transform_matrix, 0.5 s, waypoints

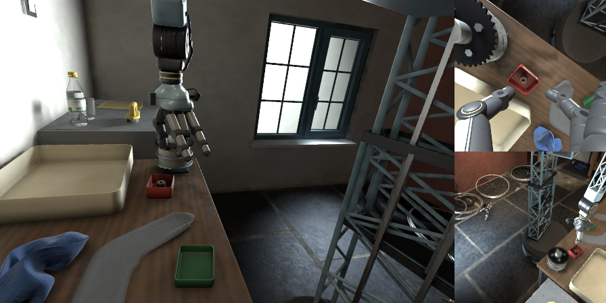R 416 -444 162, 0 0 -100, -30 95 -1, 59, tips 0 -42 176, 30 125 157, 0 40 178, -30 122 160. Base. Camera 589 202 400, -46 -82 -35, -88 46 8
matrix: -0.954 -0.299 0.005 0.416 -0.299 0.954 -0.004 -0.444 -0.004 -0.005 -1.000 0.162; gripper: 0.059; thumb: 0.000 -0.042 0.176; index: 0.030 0.125 0.157; middle: 0.000 0.040 0.178; ring: -0.030 0.122 0.160
base: 0.000 0.000 0.000

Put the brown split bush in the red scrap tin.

matrix: -0.954 -0.299 0.001 0.402 -0.299 0.954 0.001 -0.434 -0.001 0.001 -1.000 0.176; gripper: 0.060; thumb: 0.000 -0.043 0.176; index: 0.030 0.124 0.158; ring: -0.030 0.125 0.157
